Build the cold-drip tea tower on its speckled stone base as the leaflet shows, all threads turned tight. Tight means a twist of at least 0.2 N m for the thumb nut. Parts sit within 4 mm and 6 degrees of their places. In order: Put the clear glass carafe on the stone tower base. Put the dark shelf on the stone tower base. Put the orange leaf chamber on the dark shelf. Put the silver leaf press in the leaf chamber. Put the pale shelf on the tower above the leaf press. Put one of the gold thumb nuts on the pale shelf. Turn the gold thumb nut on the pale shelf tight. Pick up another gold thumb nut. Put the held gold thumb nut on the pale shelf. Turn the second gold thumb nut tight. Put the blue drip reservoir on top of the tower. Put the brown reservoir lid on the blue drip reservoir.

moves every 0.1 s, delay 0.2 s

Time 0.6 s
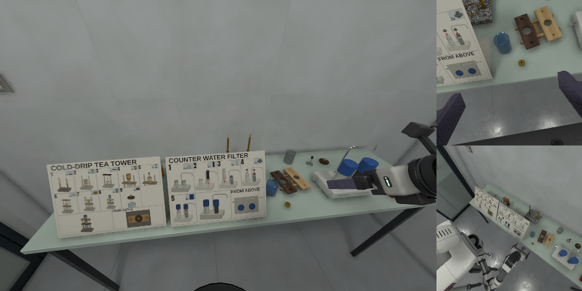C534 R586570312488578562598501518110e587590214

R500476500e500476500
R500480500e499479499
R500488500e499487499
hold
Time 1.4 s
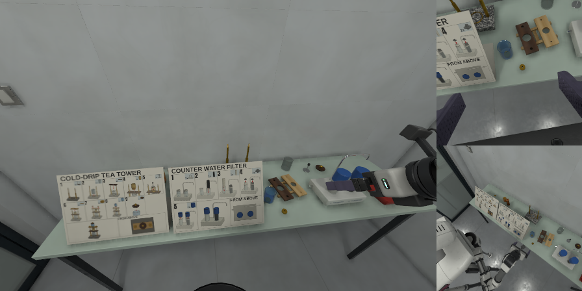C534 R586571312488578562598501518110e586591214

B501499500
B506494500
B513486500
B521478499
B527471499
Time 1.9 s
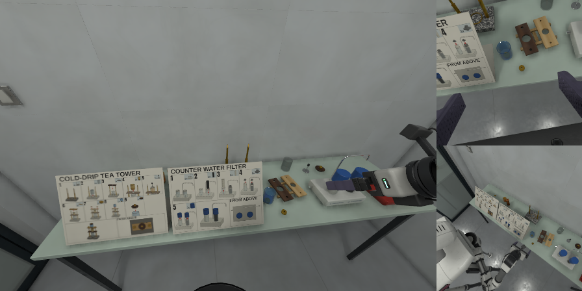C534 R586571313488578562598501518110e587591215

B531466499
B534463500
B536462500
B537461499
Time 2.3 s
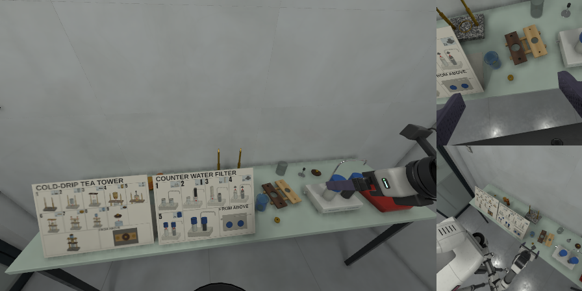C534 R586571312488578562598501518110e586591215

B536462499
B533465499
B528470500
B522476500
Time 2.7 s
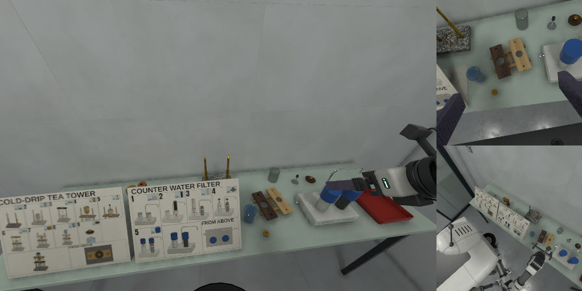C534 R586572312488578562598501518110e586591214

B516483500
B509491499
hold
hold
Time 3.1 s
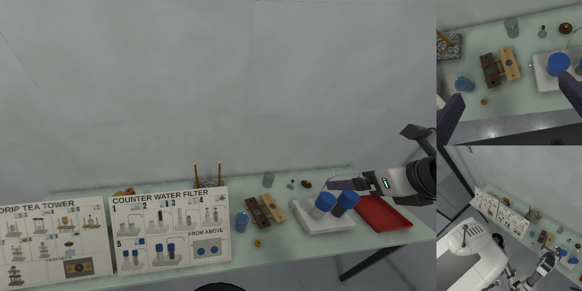C534 R586572312488578562598501518110e586591214

hold
hold
hold
R499508510498503501474
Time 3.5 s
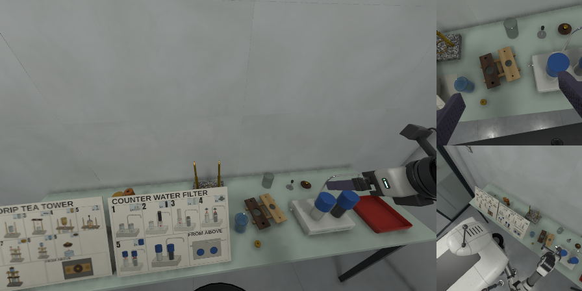C534 R586571312488578562598501518110e586591214

R497516521495506501500
R496525531493509501500
R496529537492511502500
R495531539491511502500
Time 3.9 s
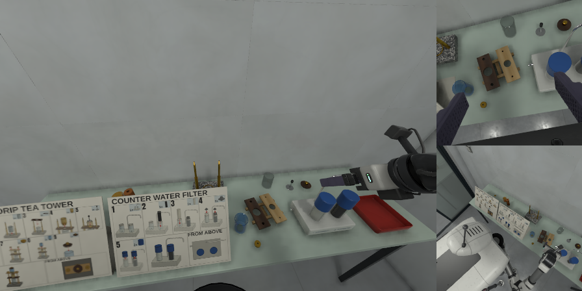C534 R585578320492581558599503510087e588590219

R495532540491511502500
R495533540491512502500
R495532540491512502500
R495531540491512502500
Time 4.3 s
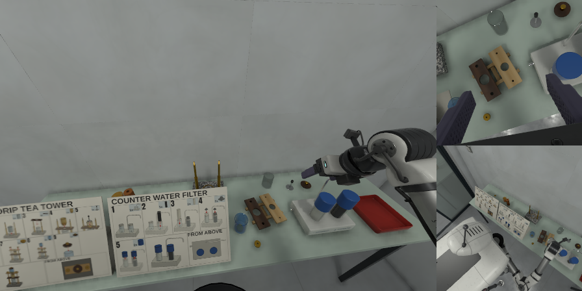C534 R584591337497588547599507492084e591586233

R495532541491512502500
R495532541490512502500
R494532540490512502500
R494531540491512502500
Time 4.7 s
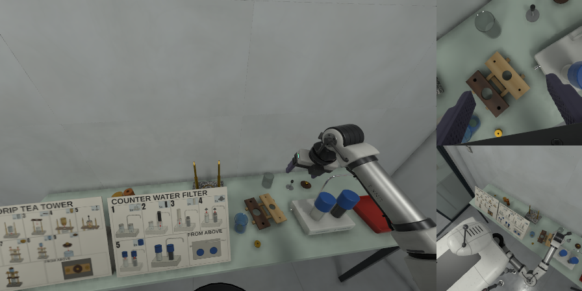C534 R581605355501594534596509474084e592582252

R494531540491512502500
R495531540491512502500
R494532540491512502500
R494531540491512501500
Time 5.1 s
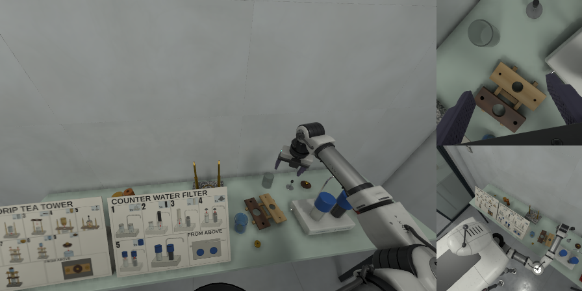C534 R579618372502598520590507456084e587582273

R494531540492512501500
R495529538492511502500
R495526534493510502500
R496520525495508501500
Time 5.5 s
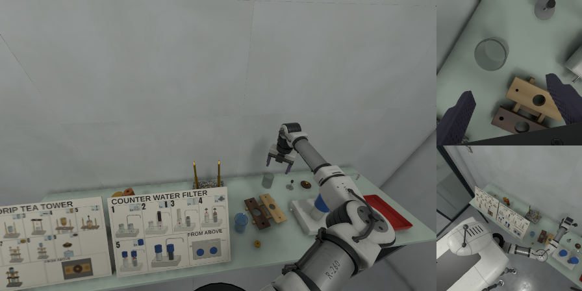C534 R577632389501600506581503441084e576583296

R497513516497505500500
R500506508498502500500
hold
hold
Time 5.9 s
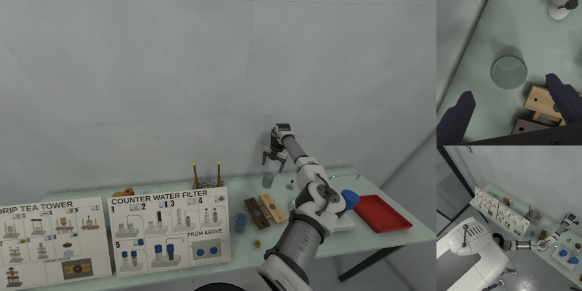C534 R575638397500600500576500434084e566584307

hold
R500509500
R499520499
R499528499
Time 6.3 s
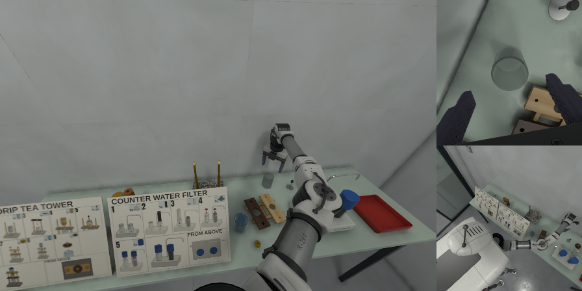C534 R575639397500600500576500435084e566585307

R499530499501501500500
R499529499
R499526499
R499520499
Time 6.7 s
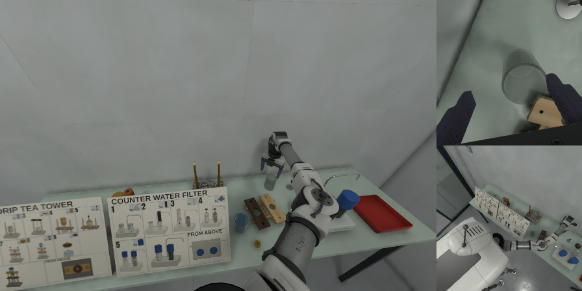C534 R575651396500600500575500434084e566591306

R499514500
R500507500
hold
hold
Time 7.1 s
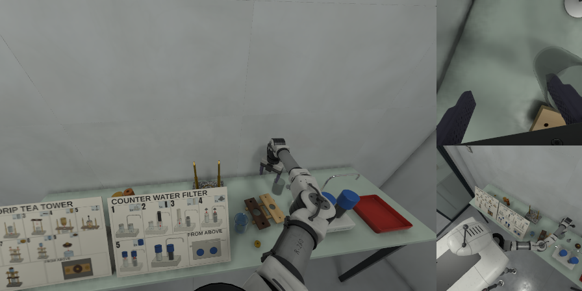C534 R575658396500600500575500434084e566594306

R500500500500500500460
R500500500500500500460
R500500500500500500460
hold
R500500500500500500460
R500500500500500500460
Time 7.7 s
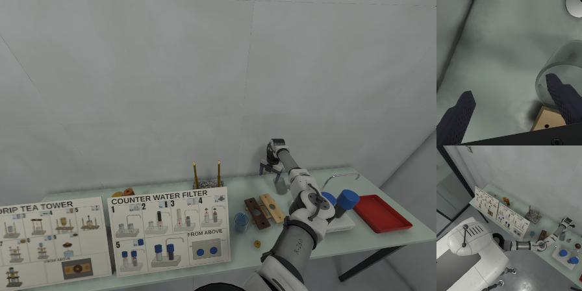C534 R575658396500600500575500434074e566594306

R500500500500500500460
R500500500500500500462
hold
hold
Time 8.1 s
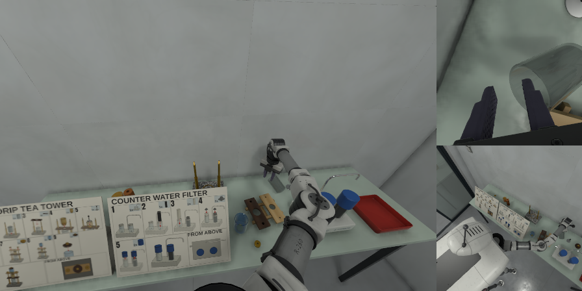C534 R575658396500600500575500434017e566594306

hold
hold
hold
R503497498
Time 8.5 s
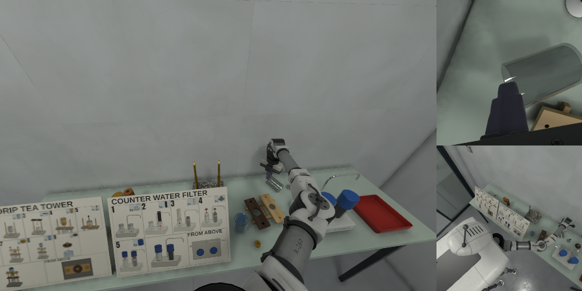C534 R575658396500600500575500434000e566594306

R505495496
R506494495
R506494495
R507494495
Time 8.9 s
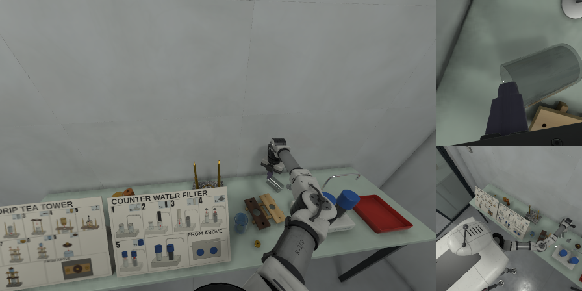C534 R576656395500600501575500434000e567593305

R507494495
R506495495
R506496495
R504497497
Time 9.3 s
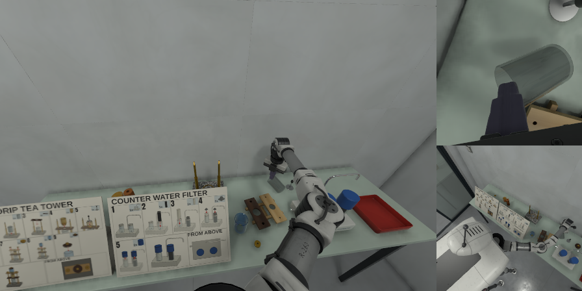C534 R579654393500600501575500434000e569592303

hold
hold
hold
R503499497
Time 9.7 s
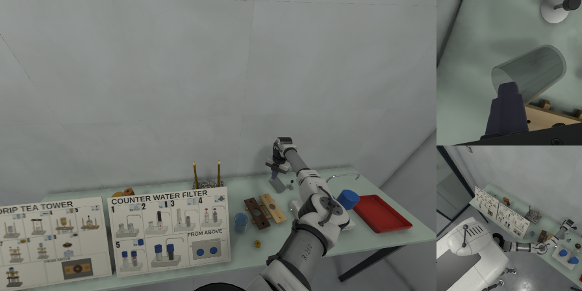C534 R580653392500600500575500434000e570592302

R506497494e504504496
R508496493e505502494
R508496494
R508495494
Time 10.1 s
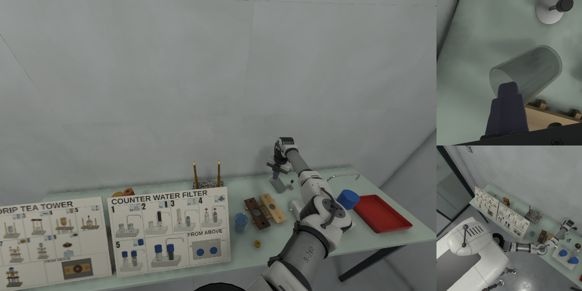C534 R582652390500600500575500434000e572593300

R508496493
R508497493
R508497493500500500540
R509495494500500500540
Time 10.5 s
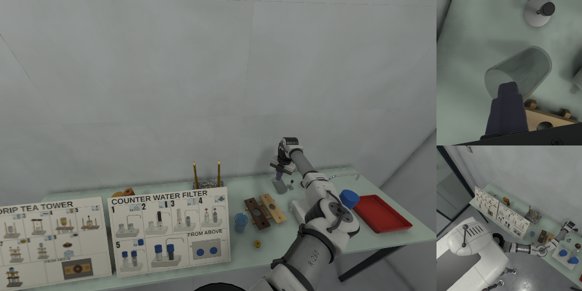C534 R586650387500600501575500434000e574592297

R511493494500500500540
R514492493500500500540
R516492493499499501540
R516493494499499501540
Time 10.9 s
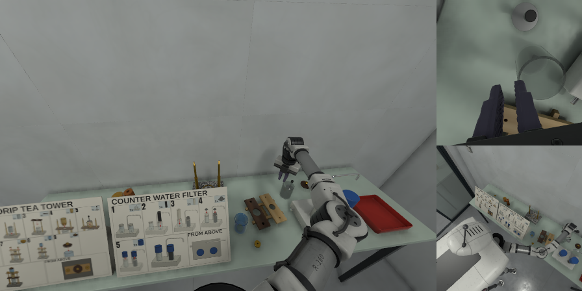C534 R590648384500600501575500434029e576590295

R514494495500500500540
R509496497
hold
hold
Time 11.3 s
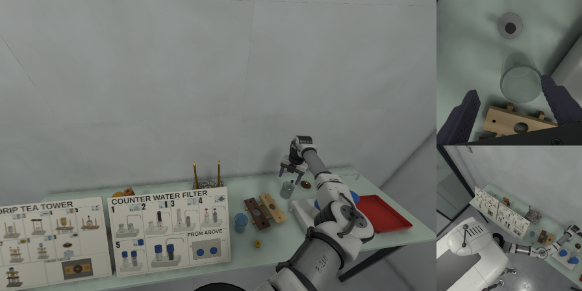C534 R596645382500600500575500434084e577589294

hold
hold
R501509495
R503519491
R503524491
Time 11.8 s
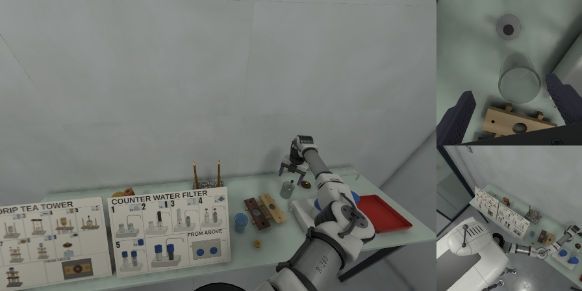C534 R596646382500600500575500434084e577589293

R500524493
R498520495
R499514497
R499508499
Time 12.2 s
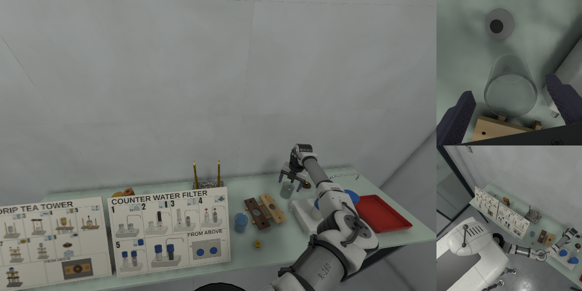C534 R597656378500600500575500434084e578594290

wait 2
R500499500500500500460
R500499500500500500460
R500500500500500500460
R500500500
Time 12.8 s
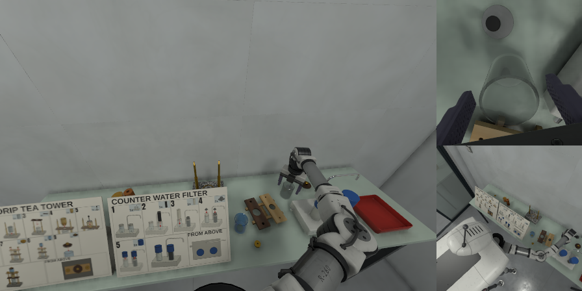C534 R596658378500600500575500434084e578595290

R500500500500500500460
R500500500500500500460
R500500500500500500490
R500500500500500500490
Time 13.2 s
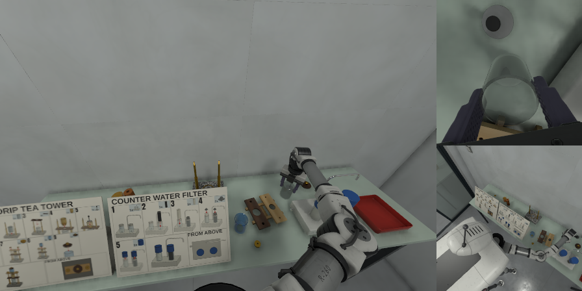C534 R596658378500600500575500434057e578596290

R500500500500500500490
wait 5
R499487500
R496472500
R490460501
R482455501
R472455501
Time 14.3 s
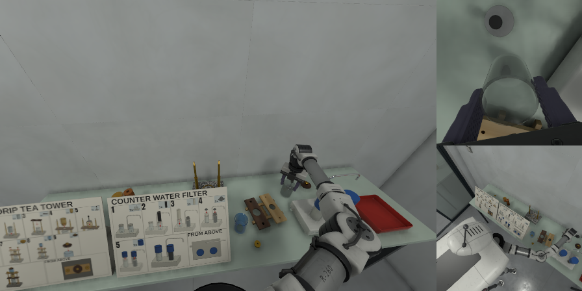C534 R595651378500600500575500434057e579591289

R465459500499501500500
R460464501e498488504
R457468501500501500500
R455472501
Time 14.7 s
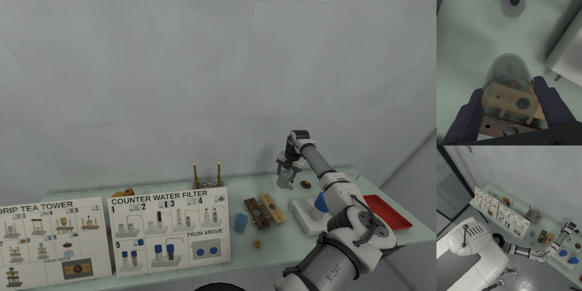C534 R583632378501600500575499434057e580584289

R454474501500501501500
R452474502500501501500e494476508
R452474502500501500500
R453474501499502500500e489472512
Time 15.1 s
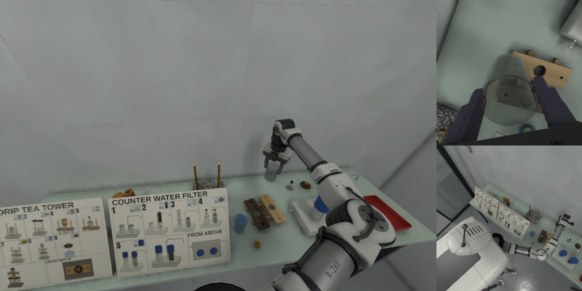C534 R563621379500600500574500433057e578578292

R453474501e488470511
R453474501e487477512
R452474501500501500500
R452475501e482477515
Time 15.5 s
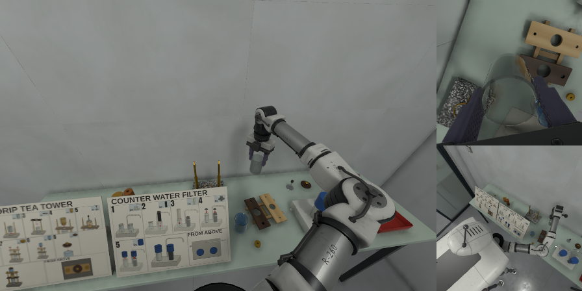C534 R543609379500600500573499431057e573566298

R453475501500501500500e480471513
R453474501e478475514
R453475501500501501500
R451478502500502501500
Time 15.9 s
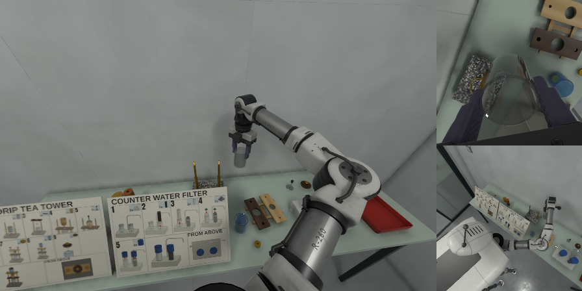C534 R522598380501600500572499430057e564555304

R450483502
R451497501500501500500
R454513500500501500500
R466532500
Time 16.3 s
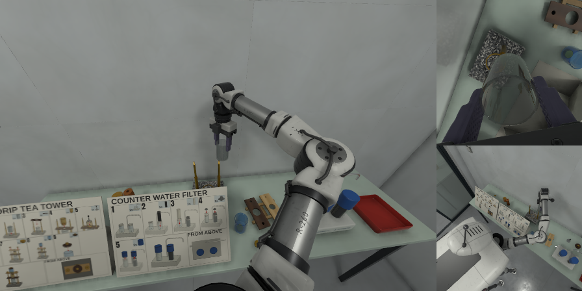C534 R501590381500600500570500429057e553551312

R478545501
R490552500
R496552499
R500550499
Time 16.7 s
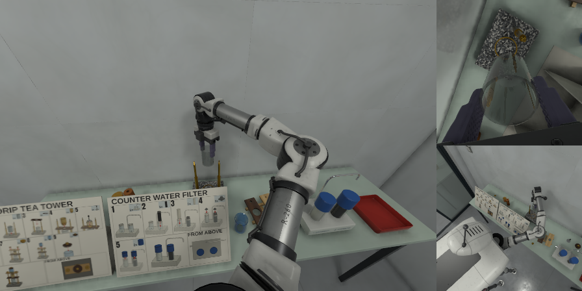C534 R488605381500600499570500428057e550558317

R500545500
R500534500
R500522500
R500510499
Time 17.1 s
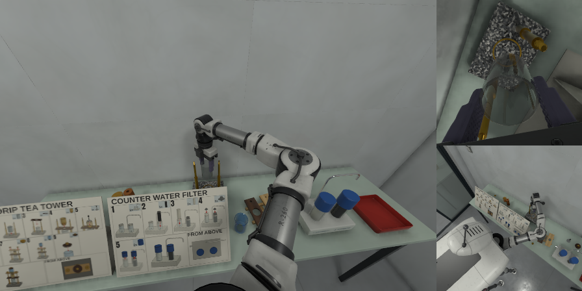C534 R487626381500600499570500428057e552567318

hold
R500499500
hold
R500501501
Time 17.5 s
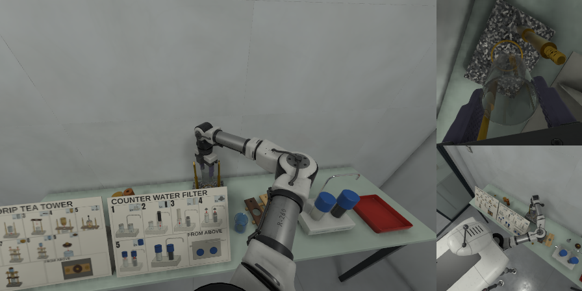C534 R487630381500600500570500428057e552568318

R500510501e501510501
R500520501e500513502
R500527501500501500500e500515502
R501528502e499514502
R501526501
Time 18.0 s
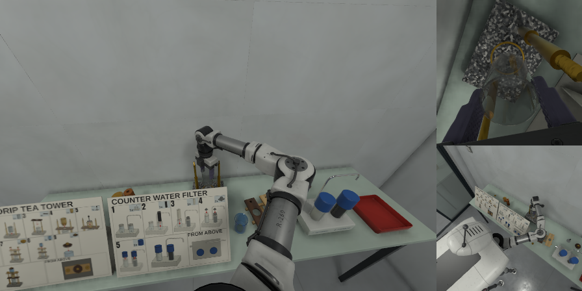C534 R487637381500600500569500428057e552573319

R500522501
R500516501
R500512501
R501510500
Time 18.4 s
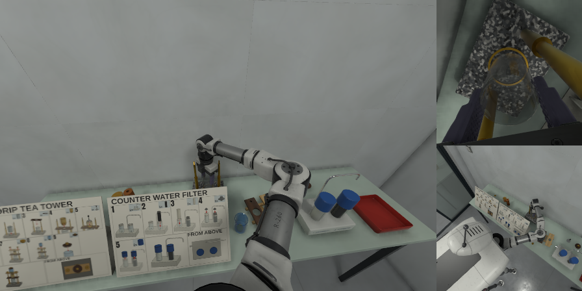C534 R488647382500600499569500428057e552577319

R500508500
R500505500
hold
hold
